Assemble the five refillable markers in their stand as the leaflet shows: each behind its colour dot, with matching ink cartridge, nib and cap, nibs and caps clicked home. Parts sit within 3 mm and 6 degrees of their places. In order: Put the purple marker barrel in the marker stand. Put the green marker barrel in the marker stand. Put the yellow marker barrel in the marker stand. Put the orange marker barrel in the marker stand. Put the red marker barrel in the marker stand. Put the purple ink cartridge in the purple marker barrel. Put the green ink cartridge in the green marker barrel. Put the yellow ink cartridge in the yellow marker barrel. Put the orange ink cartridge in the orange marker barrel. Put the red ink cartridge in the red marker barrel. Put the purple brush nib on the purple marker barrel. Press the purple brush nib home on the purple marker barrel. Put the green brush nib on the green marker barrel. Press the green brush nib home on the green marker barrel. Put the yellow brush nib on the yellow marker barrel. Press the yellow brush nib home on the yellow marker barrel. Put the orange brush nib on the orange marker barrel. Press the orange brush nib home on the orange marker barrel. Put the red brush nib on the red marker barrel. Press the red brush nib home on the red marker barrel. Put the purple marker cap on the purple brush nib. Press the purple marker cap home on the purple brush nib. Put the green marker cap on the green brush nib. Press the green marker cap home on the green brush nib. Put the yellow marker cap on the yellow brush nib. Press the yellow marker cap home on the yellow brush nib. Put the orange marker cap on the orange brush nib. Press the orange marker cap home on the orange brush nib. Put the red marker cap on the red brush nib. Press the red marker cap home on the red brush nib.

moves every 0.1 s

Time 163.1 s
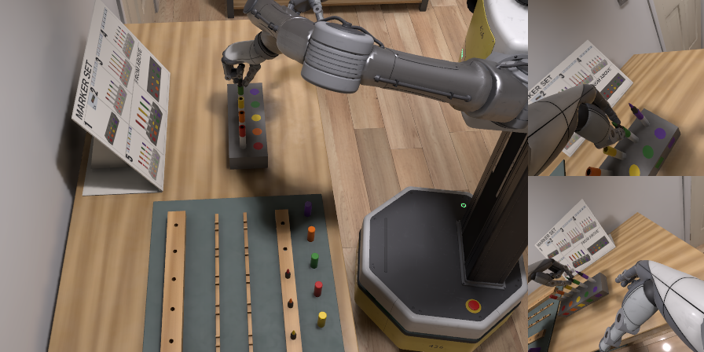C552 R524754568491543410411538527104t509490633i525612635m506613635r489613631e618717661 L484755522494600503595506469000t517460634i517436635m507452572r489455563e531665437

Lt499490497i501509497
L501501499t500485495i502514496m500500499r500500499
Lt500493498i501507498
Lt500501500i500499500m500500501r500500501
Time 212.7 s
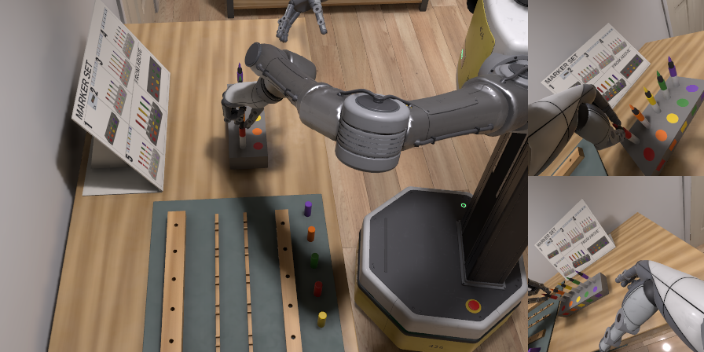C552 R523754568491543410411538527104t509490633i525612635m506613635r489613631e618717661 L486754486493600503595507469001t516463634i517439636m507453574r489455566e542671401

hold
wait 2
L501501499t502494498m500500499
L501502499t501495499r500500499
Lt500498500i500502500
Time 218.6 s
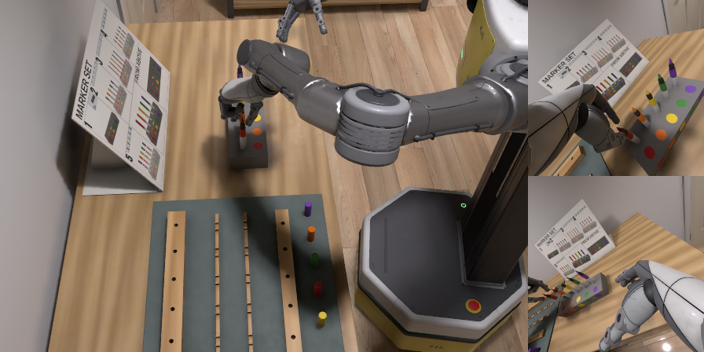C552 R523754568491543410411538527104t509490633i525612635m506613635r489613631e618717661 L486751486499600501595501469009t516467634i516431636m507452578r489457571e542669402

L503474493m500500502
L504475486
L506481478m500500502
L505488477
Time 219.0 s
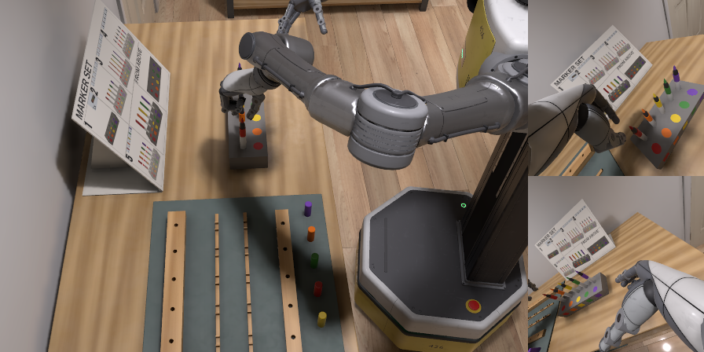C552 R524754568491542410411538527104t509490633i525612635m506613635r489613631e618717661 L487742481499600501595501469009t516467634i516431636m507452580r489457571e548665397

L504493482
L503497490
hold
hold
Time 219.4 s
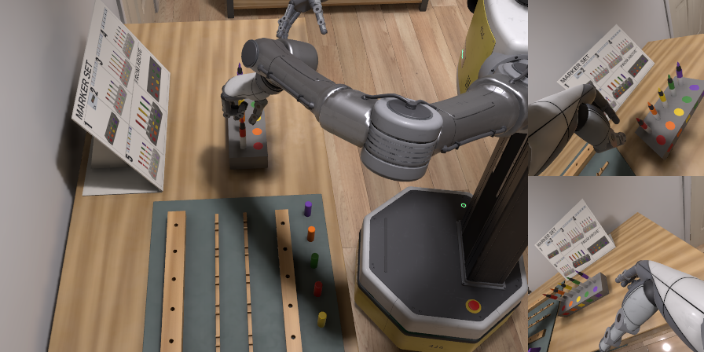C552 R524754568491543410411538527104t509490633i525612635m506613635r489613631e618717661 L488740476499600501595501469009t516467634i516431636m507453580r489457571e551665393

hold
hold
Lt499505501i500493501m500500504
Lt497517503i499480503m499498521
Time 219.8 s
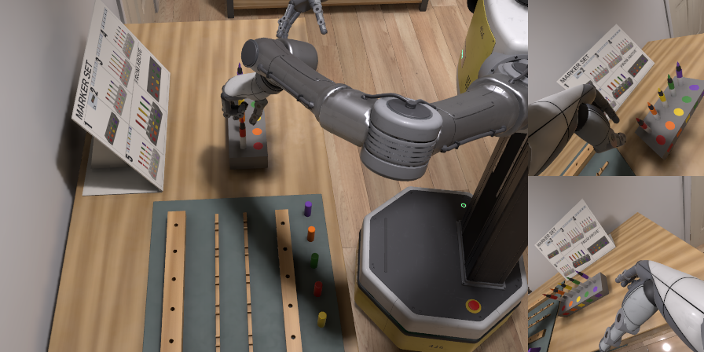C552 R524754568491543410411538527104t509490633i525612635m506613635r489613631e618717661 L488740476499600501595501469014t515470635i516427637m507453584r489457571e551665393

Lt495531501i505467501m498476544
Lt495535498i506467498m498446547
Lt496525496i506478496m501440529
Li505490498m502464508
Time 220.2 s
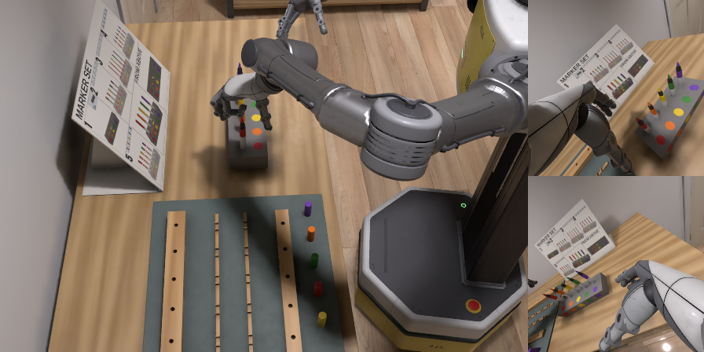C552 R524754568491543410411538527104t509490633i525612635m506613635r489613631e618717661 L488740476499600501595501469093t509506634i522391636m505404636r489457571e551665393

Li504496499m502484500
hold
Lt500497501i501503501m500502500
L504499497500497500500t501493501i500507501m500508500
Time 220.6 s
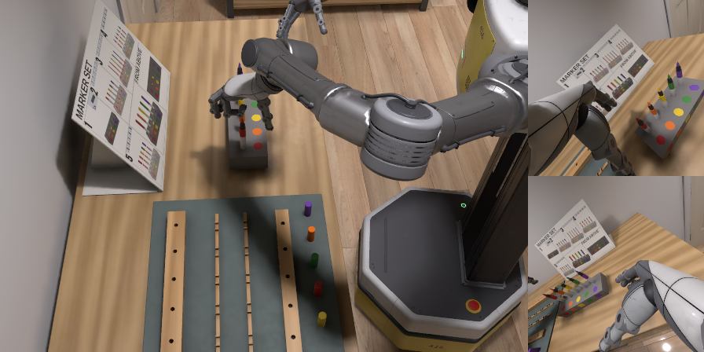C552 R524754568491543410411538527104t509490633i525612635m506613635r489613631e618717661 L488740476499600501595501469104t509509633i526388635m507389636r489457571e551665393

L507499493500493500500t502490501i500510501m500511500
L512499489500488500500t502490500i500510500m500511500
L516500486500484500500t501491500i500509500m500511500
L518503484500482500500t501491500i500509500m500511500e504493500
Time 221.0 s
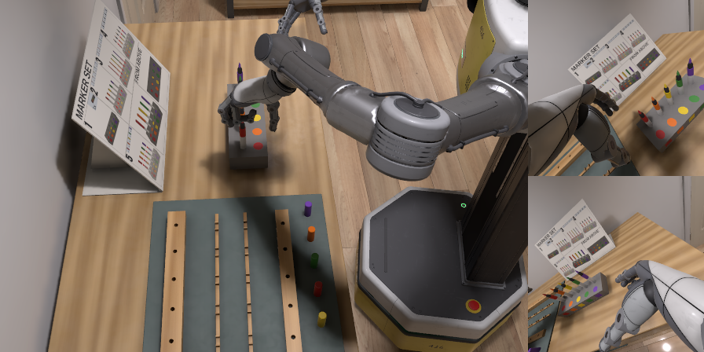C552 R524754568491543410411538527104t509490633i525612635m506613635r489613631e618717661 L493740472499600501599501487074t511495634i526403636m507406636r489457571e553664392

L518505483499481500500t502491500i500509500m500510500
L517507483499480500500t501491500i500509500m500510500
L517509483499479499500t501491500i500509500m500510500
L517510484500479499500t502491500i500510500m500511500
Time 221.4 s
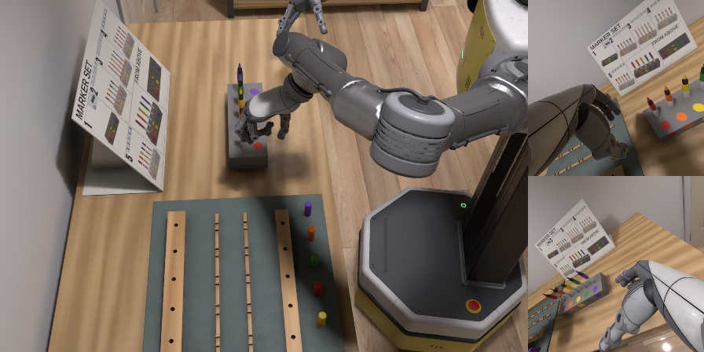C552 R524754568491543410411538527104t509490633i525612635m506613635r489613631e618717661 L500744465500600501599500516050t513484634i526415636m507419636r489457571e554662391

L518511484499480500500t502491500i500510500m500511500
L518512484499480500500t502490500i500510500m500505500
L518512484499480499500t502490500i500507500m500505500
L517513485499480499500t501496500i500506499e492502508
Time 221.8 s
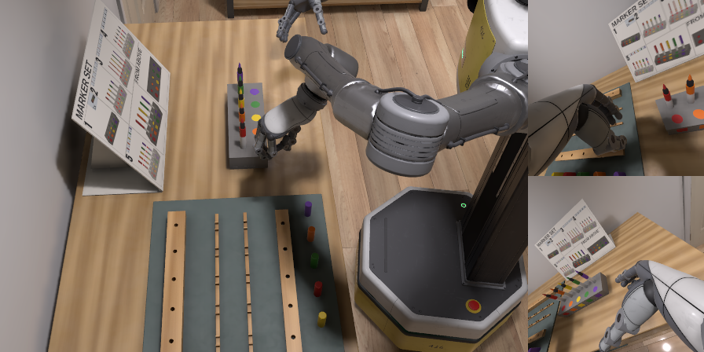C552 R524754568491543410411538527104t509490633i525612635m506613635r489613631e618717661 L507749459499600501590500543028t515472634i526427636m507428636r489457571e553663392

L517514484499480499500t501497500e492502509
L517514485500480500500t500496499i500504499m500503499
L517513484500479500500t500499500i500501500m500500499
L517513484499479499500m500499500
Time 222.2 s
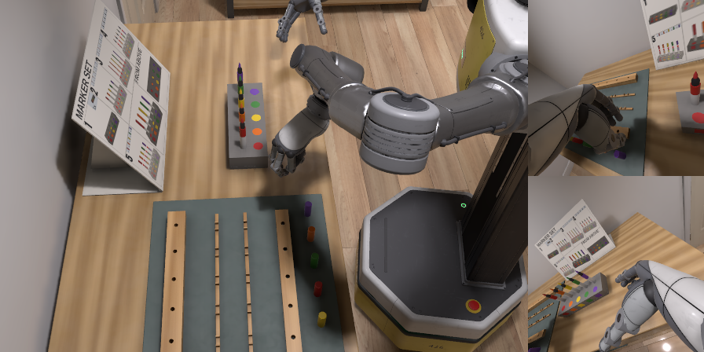C552 R524754568491543410411538527104t509490633i525612635m506613635r489613631e618717661 L513754454499600501577500564022t515469634i526430635m507431635r489457571e550664394

L516513485499480499500t500501500
L517515485499480499500
L517516485500480499500
L517518485500481499500
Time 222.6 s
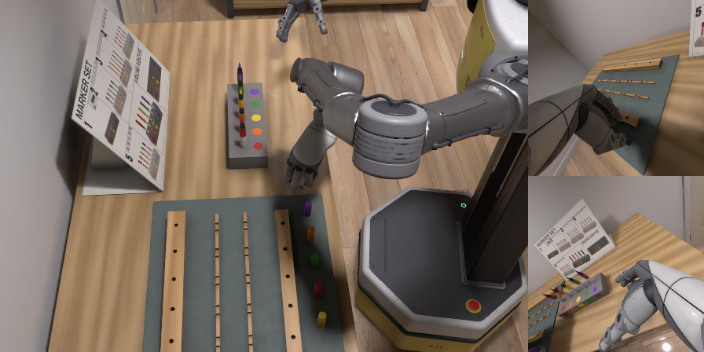C552 R523754568491543410411538527104t509490633i525612635m506613635r489613631e618717661 L520760448500600500555500584024t515470634i526430635m507429635r489457571e547668395

L515521486500482500500
L511522489499486500500
L507520493499491500500
L504512497e494506505
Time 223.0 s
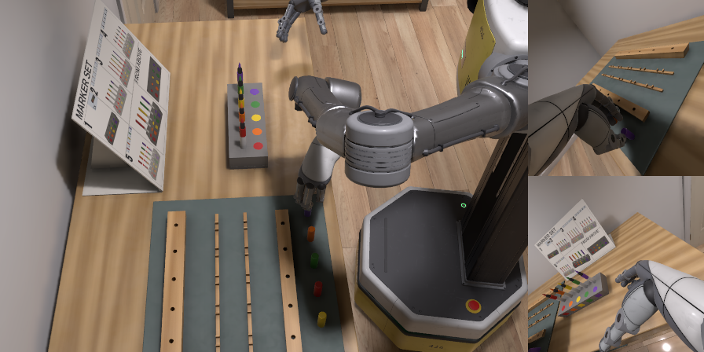C552 R523754568491543410411538527104t509490633i525612635m506613635r489613631e618717661 L524769443500600500536500593024t515470634i526430635m507429635r489457571e544674396

hold
hold
hold
L501500499
hold
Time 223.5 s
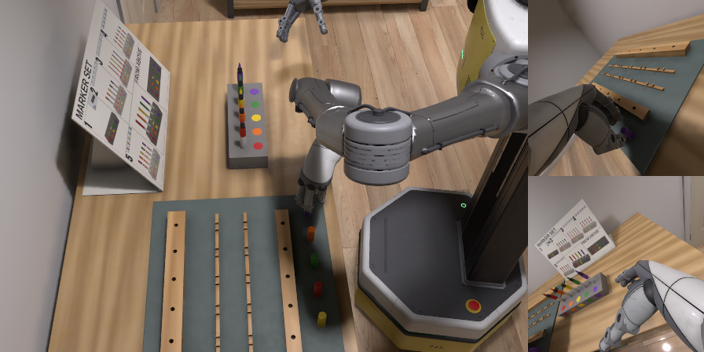C552 R524754568491543410411538527104t509490633i525612635m506613635r489613631e618717661 L525770443500600500536500593024t515470634i526430635m507429635r489457571e544674397

hold
hold
L501506500501500500500
L500513500
L500518500
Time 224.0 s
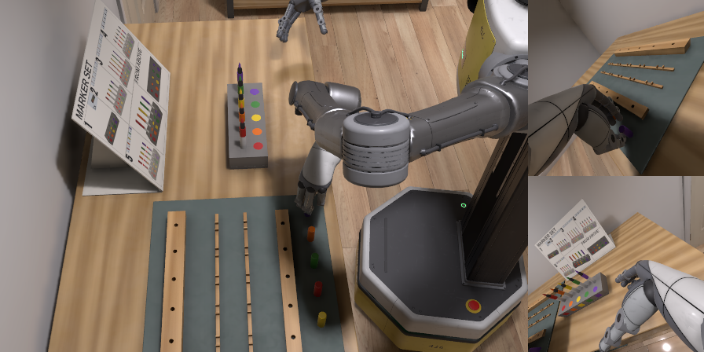C552 R524754568491543410411538527104t509490633i525612635m506613635r489613631e618717661 L525772443500600500536500593024t515470634i526430635m507429635r489457571e543676397

L500518499t500499500i500501500m500502500
L501512499t501496500i500505500m500505500
L501506499m500505500
Lt501496500i500505500m500505500
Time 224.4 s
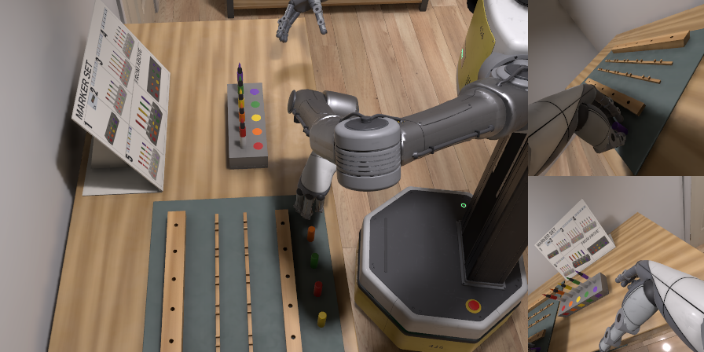C552 R523754568491543410411538527104t509490633i525612635m506613635r489613631e618717661 L524778443500600500536500593017t516467634i526434635m507433635r489457571e541680398

Lt500497500i500505500m500505500
Lt500497500i500505500m500505500
Lt500497501i500505500m500505500
Lt500501500i500502500m500501500
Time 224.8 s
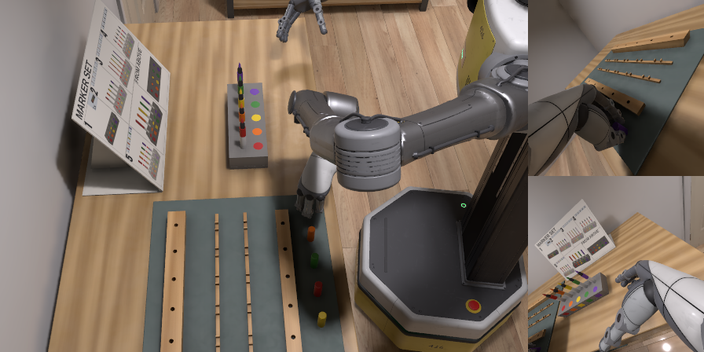C552 R524754568491543410411538527104t509490633i525612635m506613635r489613631e618717661 L524778443500600500536500593010t516465635i526439636m507438636r489457571e541680398

Lt500496498i499502499m500502498
L501498500t501491496i499503498m500504497r500500497
L501491500t501488496i499504498m500505497
L501482500t501489497r500500497
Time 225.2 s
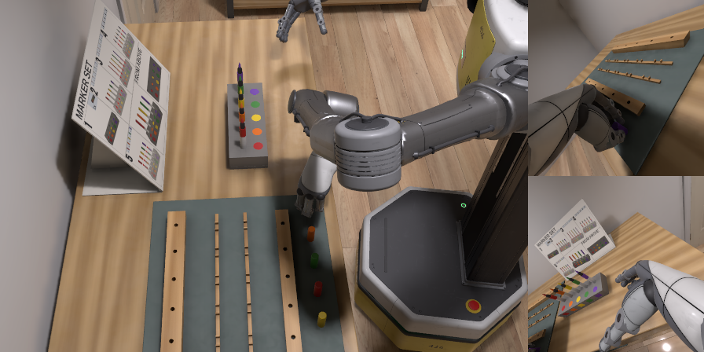C552 R523754568491543410411538527104t509490633i525612635m506613635r489613631e618717661 L524777443500600500536500593008t516463633i526439635m507439635r489457569e542679398

L499471504500502500500t500491498r500500497
L496464510500505500500t500491498r500500497
L492461521500511500500t500491497i499505498r500500497e503475509
L488463531500517500500t500491497r500499497
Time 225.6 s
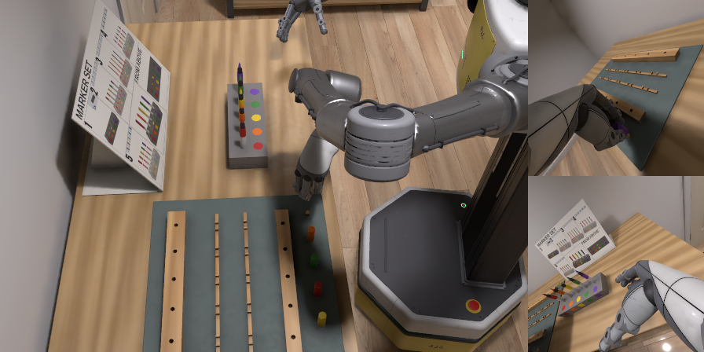C552 R524754568491543410411538527104t509490633i525612635m506613635r489613631e618717661 L522763448500600500543500590008t516463634i526439635m507439635r489456565e544671398

L485466537500520500500t500491497r500499497
L484471538500520500500t500491498i499504499r500499497
L484473537500520500500t500491497r500499498
L484473537500520500500t500491497
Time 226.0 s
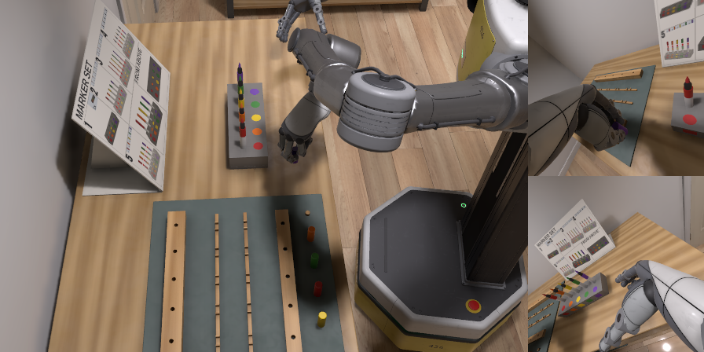C552 R523754568491542410411538527104t509490633i525612635m506613635r489613631e618717661 L515751463501600500567500574008t516463634i526439635m507439635r489455561e543663406

L484474538501520500500t500491497r500498499
L484476538501520501500t500491497
L484480539501520501500t500491497e496490518
L483483540501520501500t500491497
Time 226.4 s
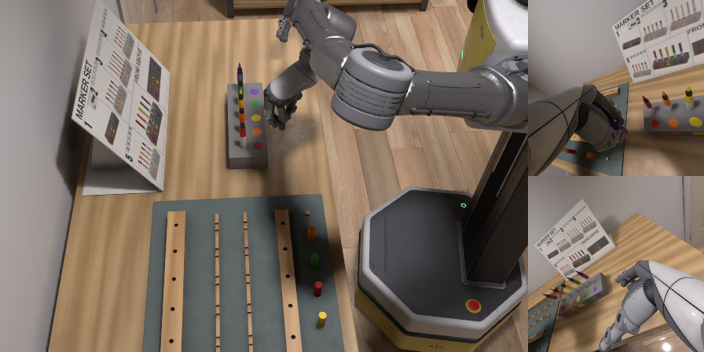C552 R524754568491543410411538527104t509490633i525612635m506613635r489613631e618717661 L508741479501600500585500552007t516463633i526439635m507439635r489453560e541658413

L483487541501520500500t500491498
L482490541501521500500t500491498
L482494542501521501500t500491497
L481497543501520501500t500491497
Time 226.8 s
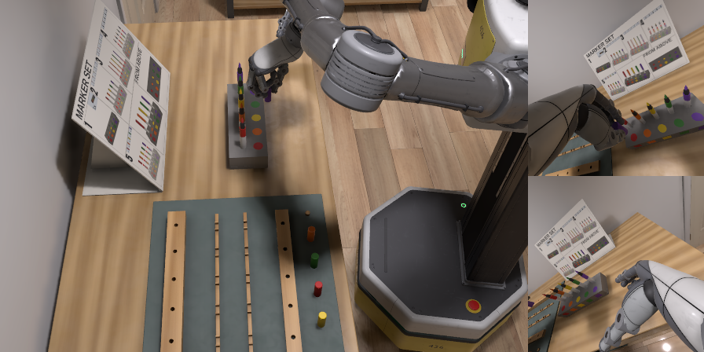C552 R523754568491543410411538527104t509490633i525612635m506613635r489613631e618717661 L500737497501600499597500525007t516463634i526439635m507439635r489453560e537658422

L481499544501520501500t500491497
L481500544502520501500t500491497
L481500544502520501500t500491497
L481501544501520501500t500491497
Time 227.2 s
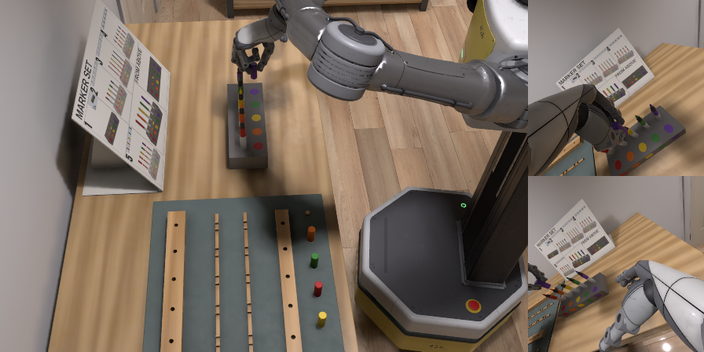C552 R523754568491543410411538527104t509490633i525612635m506613635r489613631e618717661 L492736516500600499600500496007t516463633i526439635m507439635r489453560e533662432

L482502542501520500500t500491497e490514525
L484504539502518500500t500491497
L488509528502513501500t500491498m499505498
L493513517502508501500t500491498
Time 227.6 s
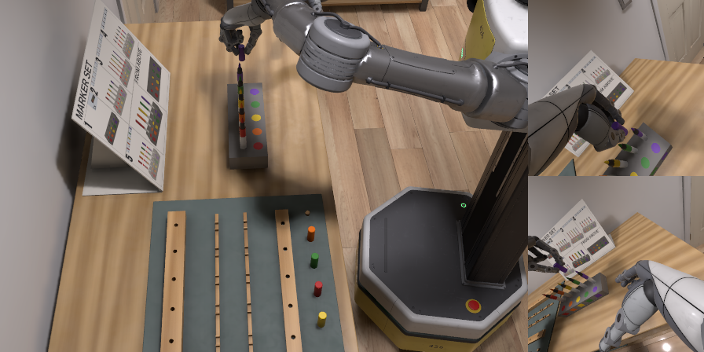C552 R523754568491543410411538527104t509490633i525612635m506613635r489613631e618717661 L485738532501600499596499472007t516463633i526439635m507439635r489453560e529667441

L497509507t500491497
L499504501501501501500t500491497
Lt500491497i499505498
L501500498t500491498
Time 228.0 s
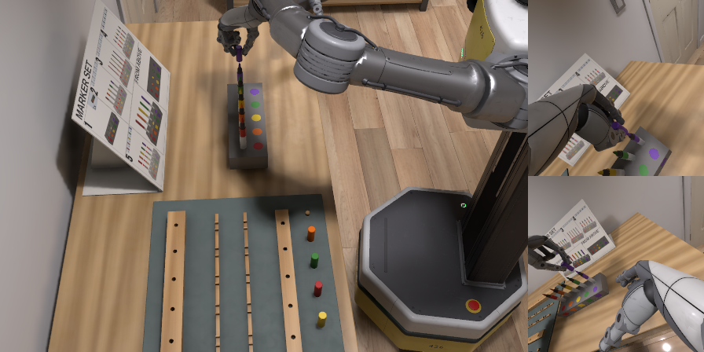C552 R524754568491543410411538527104t509490633i525612635m506613635r489613631e618717661 L483741534500600500595500469007t516462633i526439635m506439635r489453560e528669443

Lt500491498
Lt500491497
Lt499494498i499503499m500503499
Lt499495498
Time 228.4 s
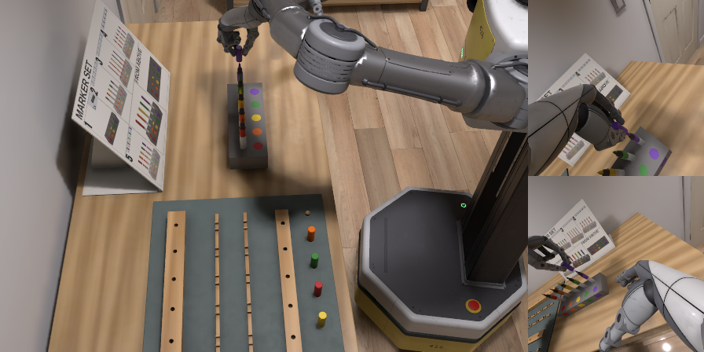C552 R524754568491543410411538527104t509490633i525612635m506613635r489613631e618717661 L483741534500600500595500469007t516463634i526440635m506439635r489453560e528669443

Lt499494498
Lt499494498
Lt499494499
Lt499494499
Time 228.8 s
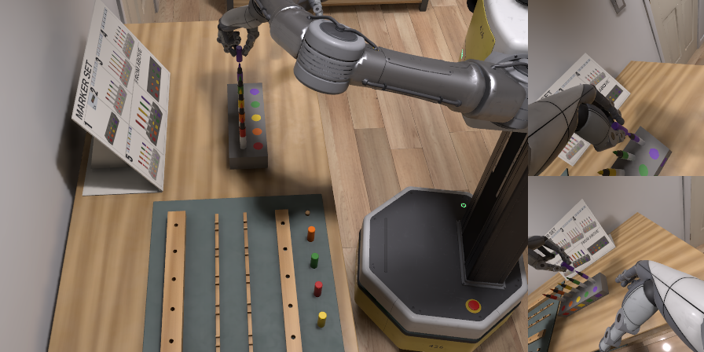C552 R524754568491542410411538527104t509490633i525612635m506613635r489613631e618717661 L483741534500600500595500469008t516463634i526440635m506439635r489453560e528669443

L501501499500500499500t499494498
L501504499t499494498
L500508499t499494498
L501511499t499494498
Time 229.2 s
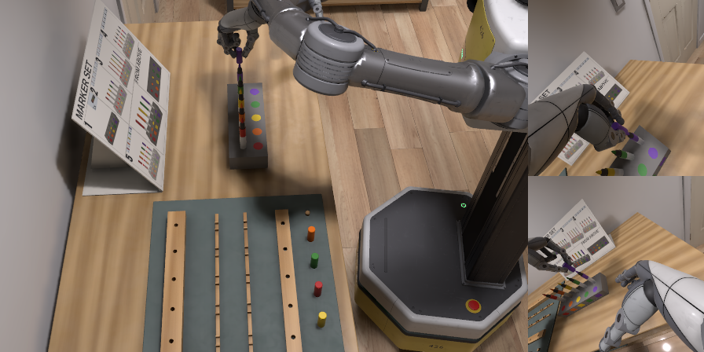C552 R524754568491543410411538527104t509490633i525612635m506613635r489613631e618717661 L483743534501600500595499469008t516463634i526440635m506439635r489453560e528671443

L501513499t499494498
L502514499t499494498
L501512499500500500500t499494498
L501510499t498494499
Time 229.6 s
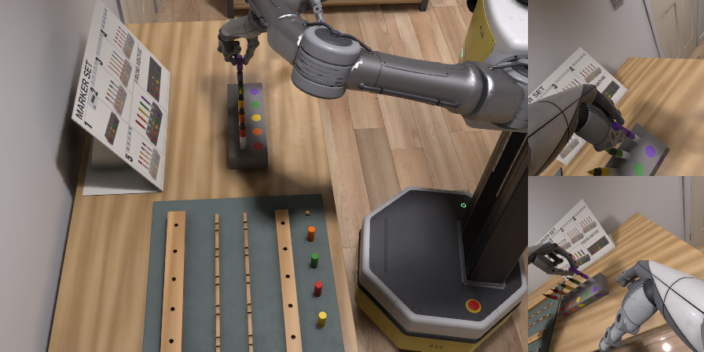C552 R524754568491543410411538527104t509490633i525612635m506613635r489613631e618717661 L483749534501600500595499469008t516463633i526440635m506439635r489453560e527673444

L501506499t498494499
L501504499t499495499i500502499m500502499
Lt500498499i500501500m500501500
Lt500500499i500499500m500499500
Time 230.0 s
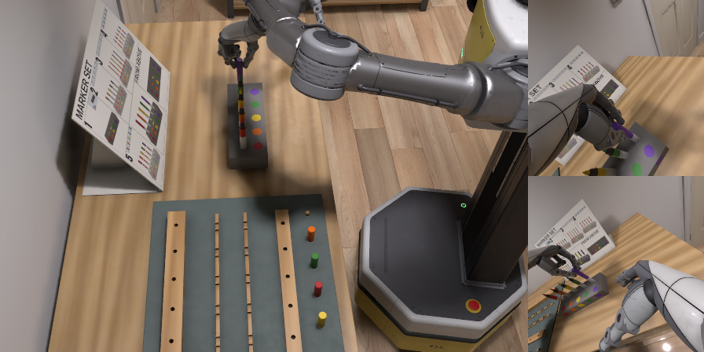C552 R524754568491543410411538527104t509490633i525612635m506613635r489613631e618717661 L483751534501600500595499469008t516464634i526439635m506438635r489453560e526675444

L501499498t500501500
Lt500501500i500499500m500499500
Lt500501500i500499500m500499500
Lt500503500i500497500m500496500
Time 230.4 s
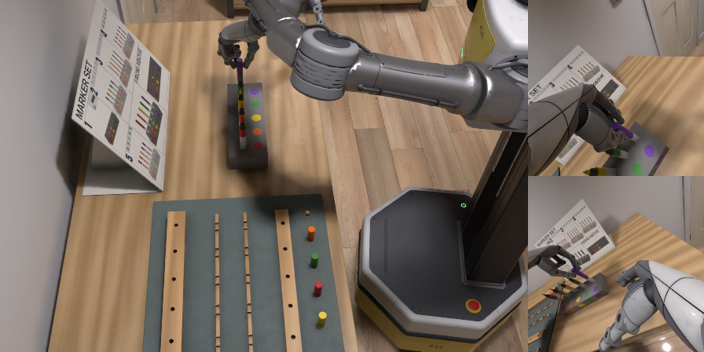C552 R524754568491543410411538527104t509490633i525612635m506613635r489613631e618717661 L483751534501600500595499469011t516465634i526438635m506437635r489453560e526674444

Lt499505500i500492500m500493500r500501503
Lm500493500r500503506
Lr500503507
L501498499t500500501r500502507
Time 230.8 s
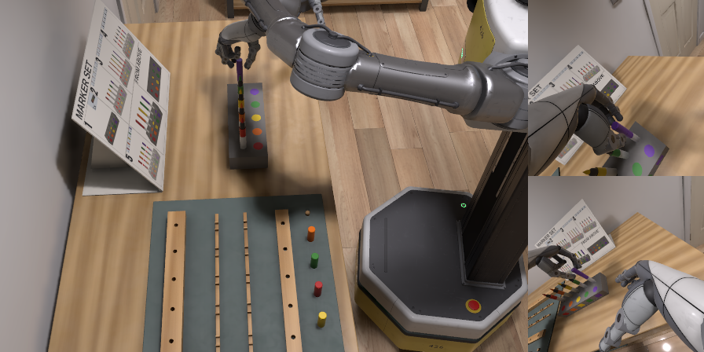C552 R524754568491542410411538527104t509490633i525612635m506613635r489613631e618717661 L483751534501600500595499469024t515470634i526430635m506429635r489456566e526674444

L501492499500500499500i500499500
L500486499499500498500t500499500r500500503
L500483499499500498500
L499485500500500497500
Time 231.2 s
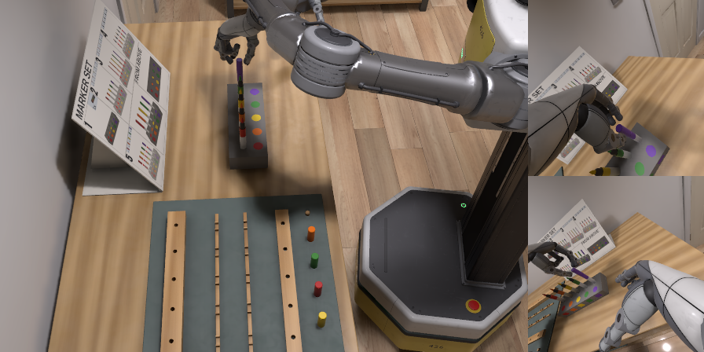C552 R524754568491542410411538527104t509490633i525612635m506613635r489613631e618717661 L483746534503600499595497469024t515469634i526429635m506429635r489457571e527673444

L493490501500500497500
L488497503
L488501503499500499500
L491502502
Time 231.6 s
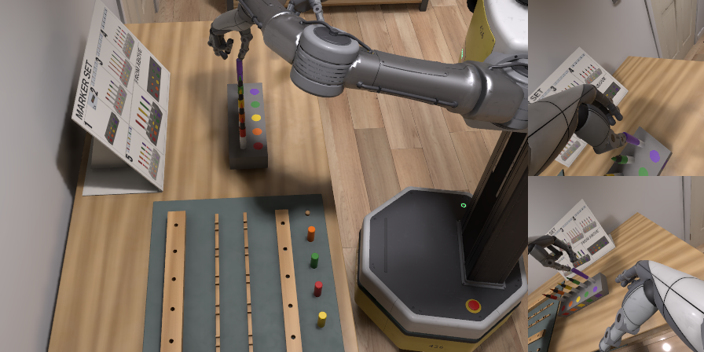C552 R523754568491543410411538527104t509490633i525612635m506613635r489613631e618717661 L479745535506600498595494469024t515469634i526429635m506429635r489457571e526674446

L496504500
L499507499
L500510497
L499514497
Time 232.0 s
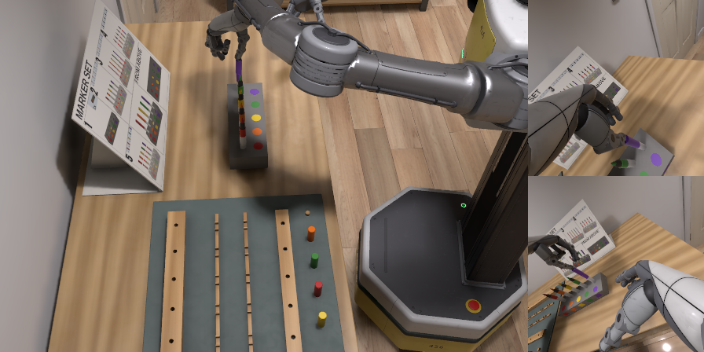C552 R524754568491543410411538527104t509490633i525612635m506613635r489613631e618717661 L478746536506600498595494469022t516468633i526429635m506429635r489457571e526675447

L498515497t500502501
L499516497
Lt499503502
Lt499504502
